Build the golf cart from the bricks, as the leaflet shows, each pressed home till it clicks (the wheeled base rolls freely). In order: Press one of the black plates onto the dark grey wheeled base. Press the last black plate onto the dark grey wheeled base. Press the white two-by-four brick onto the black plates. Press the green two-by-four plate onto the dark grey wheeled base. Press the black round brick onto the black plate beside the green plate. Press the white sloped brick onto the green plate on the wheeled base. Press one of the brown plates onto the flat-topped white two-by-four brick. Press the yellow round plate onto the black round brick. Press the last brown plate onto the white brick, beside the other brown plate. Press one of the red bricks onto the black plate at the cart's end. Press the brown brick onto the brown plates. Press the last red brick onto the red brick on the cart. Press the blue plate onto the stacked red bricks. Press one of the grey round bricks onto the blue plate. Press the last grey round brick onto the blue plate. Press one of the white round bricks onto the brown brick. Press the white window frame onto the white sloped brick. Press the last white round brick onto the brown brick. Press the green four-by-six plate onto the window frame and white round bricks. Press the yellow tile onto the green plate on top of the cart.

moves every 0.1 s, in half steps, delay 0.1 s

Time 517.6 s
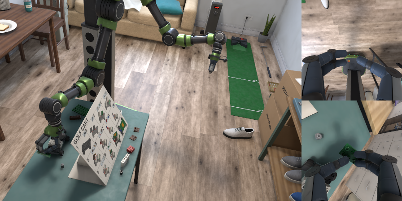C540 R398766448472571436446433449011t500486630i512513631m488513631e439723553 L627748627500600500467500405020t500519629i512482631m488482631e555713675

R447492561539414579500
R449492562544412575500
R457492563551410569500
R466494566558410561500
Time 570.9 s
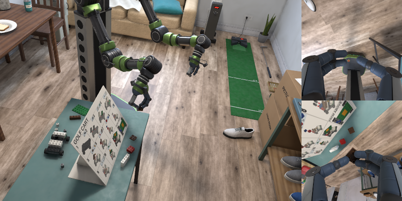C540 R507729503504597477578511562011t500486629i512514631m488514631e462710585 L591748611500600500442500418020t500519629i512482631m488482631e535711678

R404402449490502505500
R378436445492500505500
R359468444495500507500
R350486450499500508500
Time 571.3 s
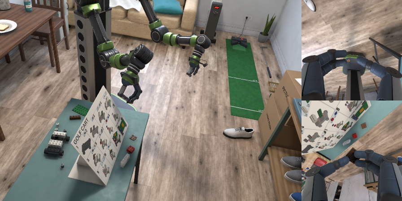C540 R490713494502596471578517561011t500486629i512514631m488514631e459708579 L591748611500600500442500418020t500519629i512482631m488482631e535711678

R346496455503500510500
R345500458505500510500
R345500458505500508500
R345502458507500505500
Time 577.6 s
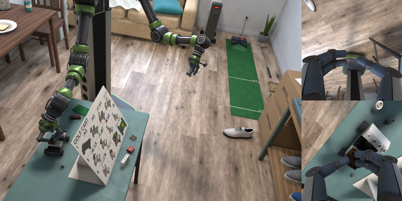C540 R397772473498600498576503565011t500486629i512514631m488514631e417713572 L591748611500600500442500418020t500519629i512482631m488482631e535711678

R500512506t500519485i500484490m500484490
R502516507t500520485
R502518507i500484491m500484491
R502518507
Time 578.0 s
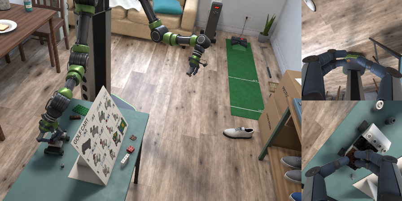C540 R397773473498600498576503565011t500485629i512513630m488513630e417713572 L591748611500600500442500418020t500519629i512482631m488482631e535711678

hold
hold
hold
hold
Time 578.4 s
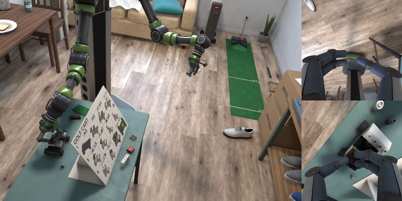C540 R397773473497600497576504565011t500485629i512513630m488513630e417713572 L591748611500600500442500418020t500519629i512482631m488482631e535711678

R502520507497500507500
R503522510492500516500
hold
hold
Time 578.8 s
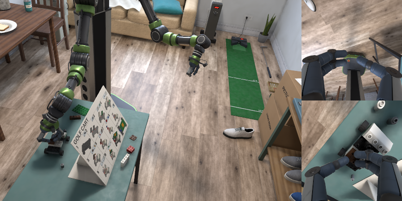C540 R397773473493600495576509564011t500485629i512513630m488513630e418714574 L591748611500600500442500418020t500519629i512482631m488482631e535711678

R502518507501500503500
hold
R500518504
hold
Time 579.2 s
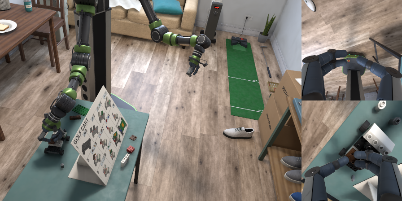C540 R397774474489599493576513564011t500485629i512513629m488513629e419715575 L591748611500600500442500418020t500519629i512482631m488482631e535711678

hold
hold
hold
R501508503t500511493i500492497m500492497
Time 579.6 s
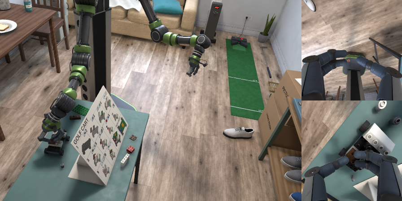C540 R397774474489599493576513564011t500485629i512513629m488513629e419715575 L591748611500600500442500418020t500519629i512482631m488482631e535711678

R500498500t500499500i500499500m500499500
R499494497i500501500m500501500
R499492497t500499500
hold
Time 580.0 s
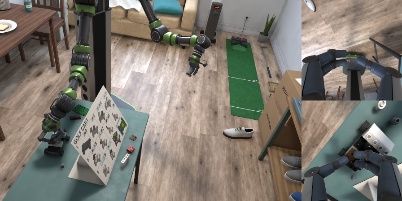C540 R397773473489599494576512564011t500484629i512512629m488512629e419715575 L591748611500600500442500418020t500519629i512482631m488482631e535711678

R500488504i500502500m500502500
R502472505i500502501m500502501
R511458506500494500500
R545456504501474496500
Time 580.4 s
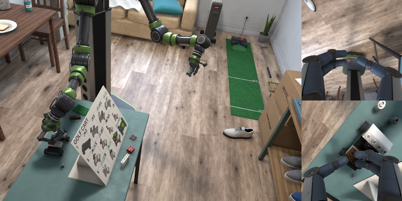C540 R397772473489599494576512564014t500484629i512514629m488514629e419715575 L591748611500600500442500418020t500519629i512482631m488482631e535711678

R585466507505448493500m500501501
R617490512508430490500
R627516520511420489500
R613544524512420492500
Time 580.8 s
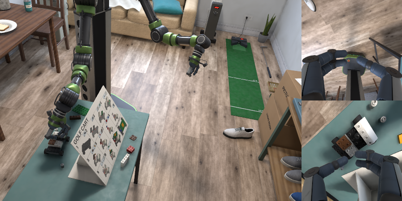C540 R409766474494600494558508581015t500484629i512515630m488515630e421717578 L591748611500600500442500418020t500519629i512482631m488482631e535711678

R590564521511428493500
R556570517508450495500
R527562508
R509544505
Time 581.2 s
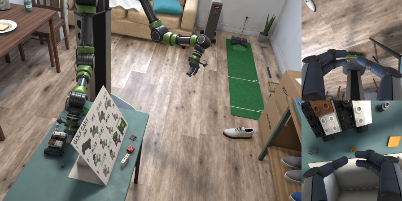C540 R426775477499600500520500598015t500484629i512515630m488516631e424719581 L591748611500600500442500418020t500519629i512482631m488482631e535711678

R501524503499498497500
hold
R499502502
hold
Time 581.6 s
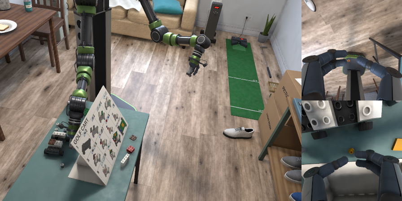C540 R427781477500600500516500599015t500484629i512515630m488516631e424719581 L591748611500600500442500418020t500519629i512482631m488482631e535711678

hold
hold
R499508504t500498500i500502500m500501500
R499518504
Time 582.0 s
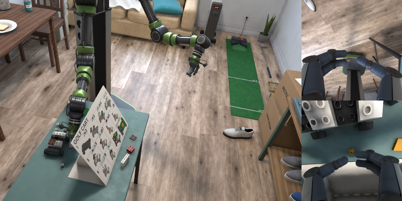C540 R427782477500600500516500599015t500484629i512515630m488516631e424719581 L591748611500600500442500418020t500519629i512482631m488482631e535711678

R499522504
R499520502m500501500
R499518502
R499514502
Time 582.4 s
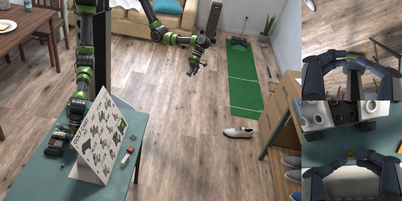C540 R427786477500600500516499599018t500482629i512517630m488517631e424719581 L591748611500600500442500418020t500519629i512482631m488482631e535711678

hold
hold
hold
Rt500504500i500496500m500496500
Rt500505500m500495500
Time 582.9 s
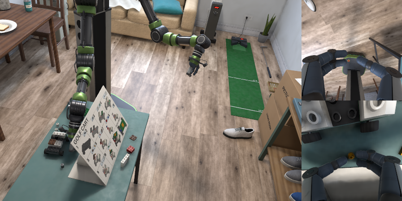C540 R427787477500600500516500599018t500482629i512517630m488517631e424718580 L591748611500600500442500418020t500519629i512482631m488482631e535711678

Rt500505500i500496500m500495500
Rt500505500i500495500m500495500
Rt500505500m500495500
Rt500505500i500498500m500495500
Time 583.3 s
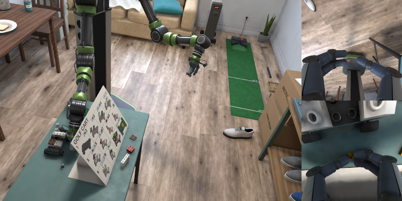C540 R427787477500600500516500599008t500487629i512513630m488512631e424719580 L591748611500600500442500418020t500519629i512482631m488482631e535711678

Rt500499500i500501500m500495500
Rt500501499i500499499m500500499
Rt500502498i500497498m500499499
Rt500504499i500496499
hold
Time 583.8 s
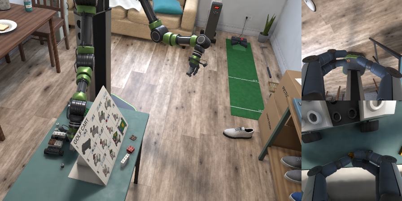C540 R427787477500600500516500599003t500490629i512513631m488507630e424718580 L591748611500600500442500418020t500519629i512482631m488482631e535711678

Rt500503499i500496498
hold
Rt500503498i500495497m500499499
hold
Ri500495498
hold
R499486502500502500500
R497462503500506500500
R483436506500528500500
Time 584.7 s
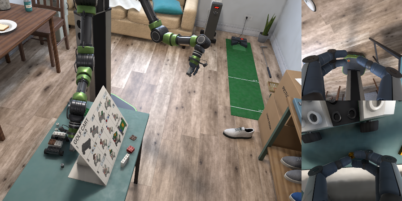C540 R427787478500600500517500599002t500490629i512513632m488506629e424719580 L591748611500600500442500418020t500519629i512482631m488482631e535711678

R461420513500562500500
R441418520500594500500
R431422525499612502500
R426434526501618503500
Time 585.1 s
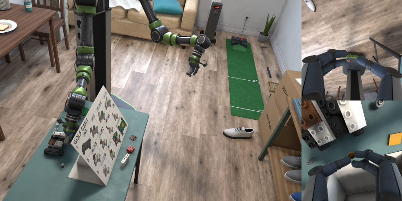C540 R422776479501600500544499590002t500490629i512513632m488506629e424719581 L591748611500600500442500418020t500519629i512482631m488482631e535711678

R424448520502622501500
R427464517502620501500
R431482512502614501500
R441498508501594503500
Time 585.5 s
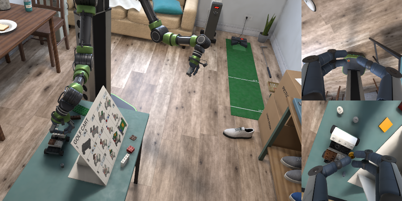C540 R410766483502600500592499540002t500490629i512513632m488506629e422716576 L591748611500600500442500418020t500519629i512482631m488482631e535711678

R454512498501566503500
R470518495501538503500
R484516496502518501500t500502500m500501501
R496510500t500501500i500496498
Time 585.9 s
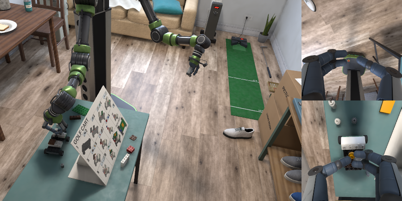C540 R401768483501600500600499496002t500490629i512513632m488506629e420711569 L591748611500600500442500418020t500519629i512482631m488482631e535711678

R499504502
R499502502t500502499
hold
hold
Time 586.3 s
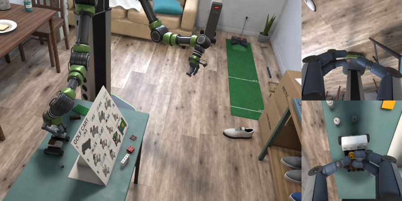C540 R400770482501600500600499493003t500490629i512513632m488507630e419710568 L591748611500600500442500418020t500519629i512482631m488482631e535711678

hold
hold
R500498504
hold
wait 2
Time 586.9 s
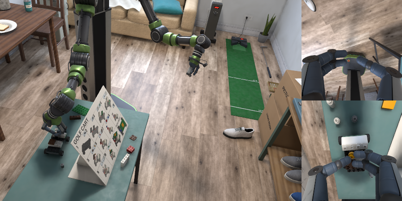C540 R400770482501600500600499493003t500490629i512513632m488507630e419710568 L591748611500600500442500418020t500519629i512482631m488482631e535711678

R502498501499500502500
R502498501500500504500
R502502501
R501504503
R501506503499500502500
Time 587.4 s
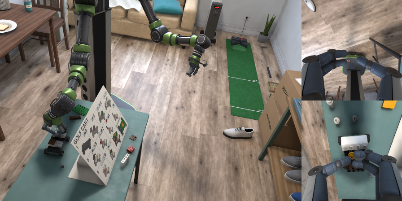C540 R401770482499600500600501493003t500490629i512513632m488507630e420709567 L591748611500600500442500418020t500519629i512482631m488482631e535711678

R499504502
R499504502
R499502502
hold
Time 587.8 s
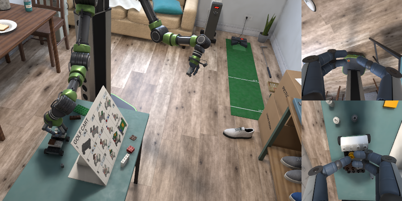C540 R401771482498600500600502493003t500490629i512513632m488507630e420709567 L591748611500600500442500418020t500519629i512482631m488482631e535711678

R500500504
hold
hold
hold
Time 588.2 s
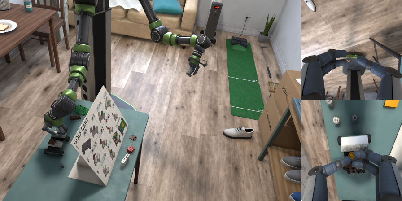C540 R401772482498600500600502493003t500490629i512513632m488507630e420709567 L591748611500600500442500418020t500519629i512482631m488482631e535711678

R499500502
hold
Rm500499500
Rt500503498i500495497
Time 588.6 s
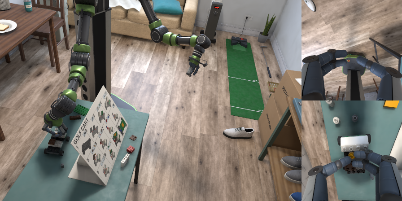C540 R401772482498600500600502493002t500490629i512513632m488507630e420709567 L591748611500600500442500418020t500519629i512482631m488482631e535711678

hold
R501498503
R501494503
R499492502
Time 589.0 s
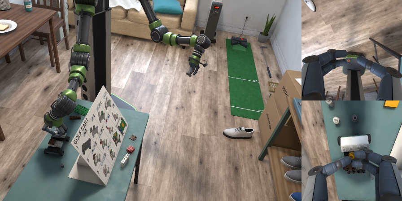C540 R401772482498600500600502493002t500490629i512513632m488506630e420709567 L591748611500600500442500418020t500519629i512482631m488482631e535711678

R499490502
R499494502
R499498502
hold
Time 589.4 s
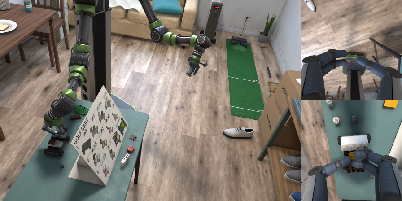C540 R401771482498600500600502493002t500490629i512513632m488506630e420709567 L591748611500600500442500418020t500519629i512482631m488482631e535711678

R499502502
R499502502
hold
hold
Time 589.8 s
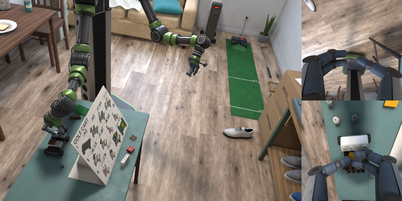C540 R401772482498600500600502493002t500490629i512513632m488506630e420709567 L591748611500600500442500418020t500519629i512482631m488482631e535711678

hold
hold
hold
R501502503
hold
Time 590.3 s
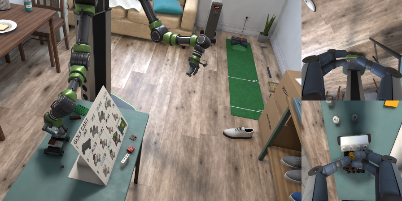C540 R401772482498600500600502493002t500490629i512513632m488506630e420709567 L591748611500600500442500418020t500519629i512482631m488482631e535711678

R500504504
hold
hold
hold
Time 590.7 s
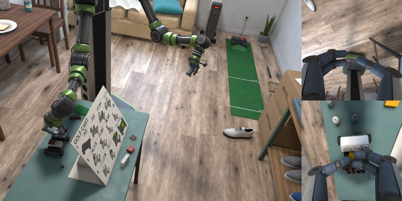C540 R401772482498600500600502493002t500490629i512513631m488506630e420709567 L591748611500600500442500418020t500519629i512482631m488482631e535711678

hold
hold
R500504504
R500506504
R500508506
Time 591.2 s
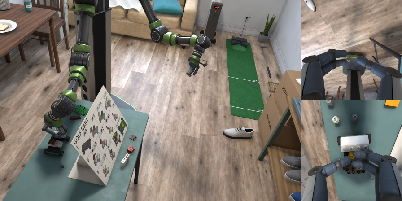C540 R401772482498600500600502493002t500490629i512513631m488506630e420709567 L591748611500600500442500418020t500519629i512482631m488482631e535711678

R500506504
hold
hold
R500502504t500502499i500496498
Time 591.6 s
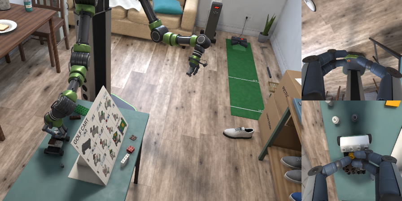C540 R401773482498600500600502493002t500490629i512513631m488506630e420709567 L591748611500600500442500418020t500519629i512482631m488482631e535711678

R499498502t500501500i500499500
R499496502t500499500i500501500m500501500
Rt500498500i500502500m500503500
R501494503t500496500i500504500m500504500
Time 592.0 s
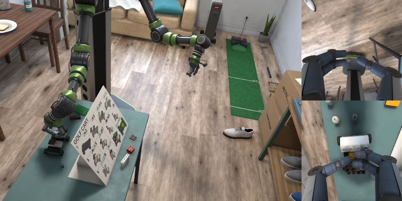C540 R401773482498600500600502493002t500490629i512513631m488506630e420709567 L591748611500600500442500418020t500519629i512482631m488482631e535711678

R500488504t500496500i500503500m500504500
R501466503i500501500m500506501
R500438500500498500500t500498501i500499500
R500400494498492499500
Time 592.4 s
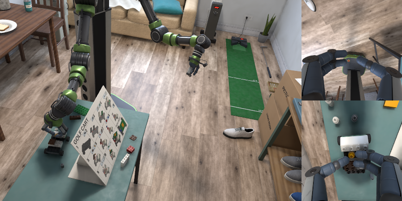C540 R401772482498600500600502493009t500486629i512516631m488510630e420709567 L591748611500600500442500418020t500519629i512482631m488482631e535711678

R502370488496484499500m500502500
R504350478494478498500
R504344472493474497500
R509342465490470498500
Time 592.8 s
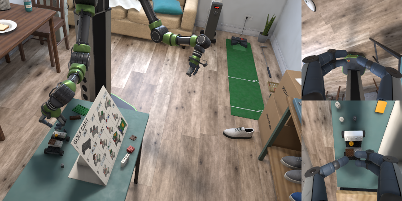C540 R401752480499600498600501500012t500485630i512515631m488514631e420709567 L591748611500600500442500418020t500519629i512482631m488482631e535711678

R517346466487468499500
R546360479489464500500
R578380497492462499500
R615420513496458500500
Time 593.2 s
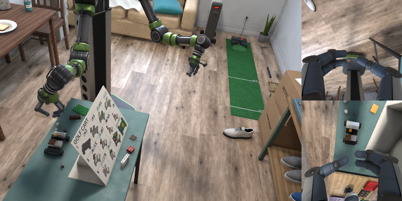C540 R404726474500600492598501519013t500485630i512515631m488514630e421704561 L591748611500600500442500418020t500519629i512482631m488482631e535711678

R640458525496456499500
R653486530498456499500
R658494528500456500500
R659498526502454501500
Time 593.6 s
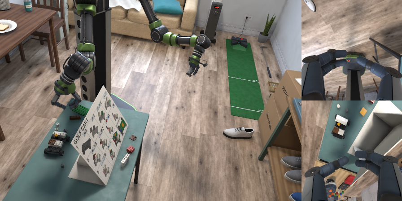C540 R426716476503599490590502543013t500485630i512515631m488514630e430705563 L591748611500600500442500418020t500519629i512482631m488482631e535711678

R658500528504452501500
R654500539506452502500
R652500551507450503500
R649500565507448503500
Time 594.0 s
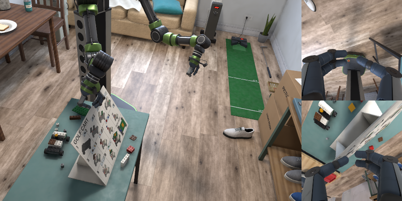C540 R454716481504600493575502566013t500485630i512515631m488514630e441706566 L591748611500600500442500418020t500519629i512482631m488482631e535711678

R644504572507448505500
R636520575505448504500
R627542572503448503500
R605582555502446501500
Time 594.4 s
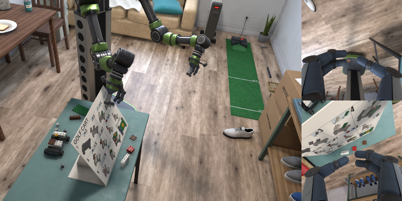C540 R479717492502600498551501586013t500485630i512515631m488514630e451707572 L591748611500600500442500418020t500519629i512482631m488482631e535711678

R583614536500446500500
R557640519500446500500
R540652509500446500500
R529656502500446500500
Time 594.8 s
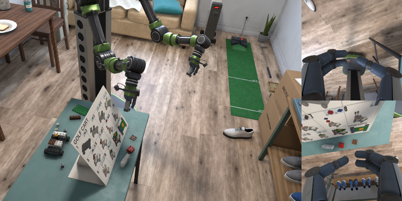C540 R495734499501600499521500598013t500485630i512515631m488514630e453713582 L591748611500600500442500418020t500519629i512482631m488482631e535711678

R525658503500448500500
R522652504500452500500
R519644505500458500500
R513618505499472497500
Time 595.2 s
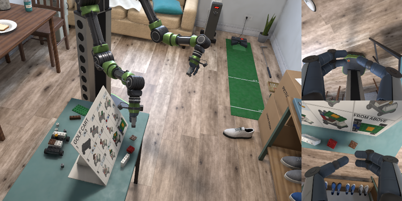C540 R500761499500600501490499600013t500485630i512515631m488514630e449717587 L591748611500600500442500418020t500519629i512482631m488482631e535711678

R505592504499484497500
R499558502
R497530501
R497512501
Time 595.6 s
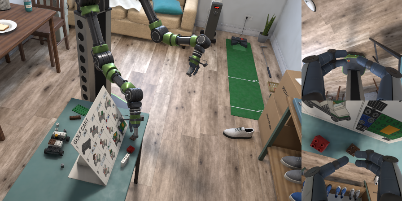C540 R502779500500600501477499597013t500485630i512515631m488514630e449718588 L591748611500600500442500418020t500519629i512482631m488482631e535711678

hold
hold
hold
hold
hold
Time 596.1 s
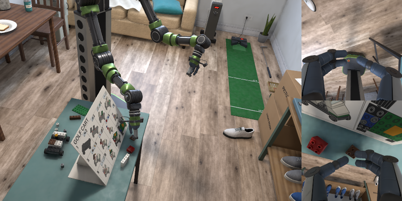C540 R502781500500600500477500597013t500485630i512515631m488514630e448718588 L591748611500600500442500418020t500519629i512482631m488482631e535711678

R499508502500498500500t500498500i500501500m500501500
R499518502500496500500
R499522502
R499522502m500501500
R499518502
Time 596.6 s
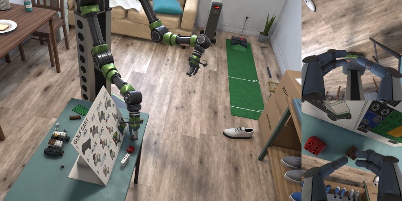C540 R502783500500600501476499597015t500483630i512516631m488515631e449718587 L591748611500600500442500418020t500519629i512482631m488482631e535711678

R499514502
hold
hold
hold
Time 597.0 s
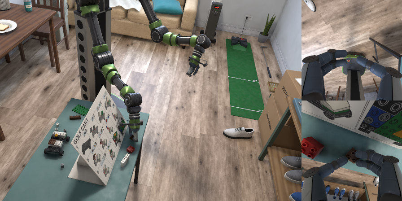C540 R502786500500600501475500597016t500483630i512516631m488516631e449717587 L591748611500600500442500418020t500519629i512482631m488482631e535711678

Rt500504500i500495500m500496500
Rt500505500m500495500
R499500502t500505500i500494499m500495500
Rt500501499i500499498m500499499
Rt500502498i500497497m500498498
